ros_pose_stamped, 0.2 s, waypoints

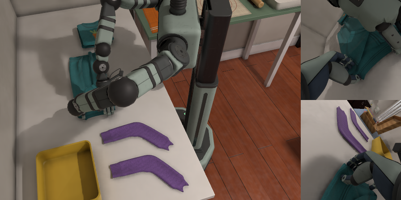R 334 228 13, 2 -3 -100, -23 97 -4, 30, tips 13 17 104, 18 59 105, 3 60 105, -10 60 102. L 456 259 14, 2 -3 -100, -39 92 -4, 29, tips 12 -17 104, 18 -58 105, 3 -59 105, -11 -59 102. Base. Camera 128 1001 1001, 2 -64 -76, -100 -3 0
right_pose: {position: {x: 0.3343, y: 0.2283, z: 0.0133}, orientation: {x: -0.118, y: 0.993, z: -0.018, w: 0.006}}
right_gripper: {position: 0.0302}
right_thumb: {thumb_x: 0.0127, thumb_y: 0.0165, thumb_z: 0.1044}
right_index: {index_x: 0.0180, index_y: 0.0587, index_z: 0.1055}
right_middle: {middle_x: 0.0034, middle_y: 0.0599, middle_z: 0.1047}
right_ring: {ring_x: -0.0103, ring_y: 0.0598, ring_z: 0.1019}
left_pose: {position: {x: 0.4562, y: 0.2585, z: 0.0136}, orientation: {x: -0.197, y: 0.980, z: -0.017, w: 0.008}}
left_gripper: {position: 0.0288}
left_thumb: {thumb_x: 0.0125, thumb_y: -0.0172, thumb_z: 0.1044}
left_index: {index_x: 0.0177, index_y: -0.0584, index_z: 0.1046}
left_middle: {middle_x: 0.0033, middle_y: -0.0588, middle_z: 0.1045}
left_ring: {ring_x: -0.0106, ring_y: -0.0592, ring_z: 0.1020}
base: {forward: 0.0000, left: 0.0000, turn_left: 0.000}

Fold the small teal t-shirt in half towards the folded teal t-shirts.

right_pose: {position: {x: 0.3367, y: 0.2211, z: 0.0076}, orientation: {x: -0.116, y: 0.993, z: -0.019, w: 0.006}}
right_gripper: {position: 0.0173}
right_thumb: {thumb_x: 0.0126, thumb_y: 0.0206, thumb_z: 0.1043}
right_index: {index_x: 0.0180, index_y: 0.0498, index_z: 0.1051}
right_middle: {middle_x: 0.0034, middle_y: 0.0535, middle_z: 0.1052}
right_ring: {ring_x: -0.0103, ring_y: 0.0531, ring_z: 0.1019}
left_pose: {position: {x: 0.4582, y: 0.2537, z: 0.0090}, orientation: {x: -0.197, y: 0.980, z: -0.014, w: 0.005}}
left_gripper: {position: 0.0171}
left_thumb: {thumb_x: 0.0125, thumb_y: -0.0217, thumb_z: 0.1044}
left_index: {index_x: 0.0176, index_y: -0.0523, index_z: 0.1054}
left_middle: {middle_x: 0.0033, middle_y: -0.0520, middle_z: 0.1052}
left_ring: {ring_x: -0.0106, ring_y: -0.0511, ring_z: 0.1020}
base: {forward: 0.0004, left: 0.0002, turn_left: -0.001}
